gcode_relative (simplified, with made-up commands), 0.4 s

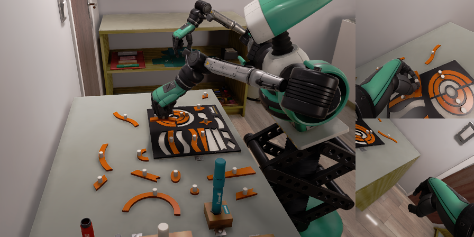R 418 -378 115, 0 0 -100, 96 27 0, 15, tips 15 25 124, 15 68 125, 6 44 74, -9 40 65, -21 39 59. L 552 103 70, 2 -24 -97, -100 -8 0, 0, tips 15 -36 124, 16 -58 125, 6 -45 64, -10 -42 57, -22 -41 52. Base. Camera 628 999 550, -12 -87 -48, -99 14 0

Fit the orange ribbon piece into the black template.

T1 G91 G1 X0.0 Y0.0 Z0.0 A0.0 B0.0 C0.0 S15.8
T2 G91 G1 X-43.1 Y-5.8 Z-0.5 A-0.5 B-0.2 C-16.9 S0.0
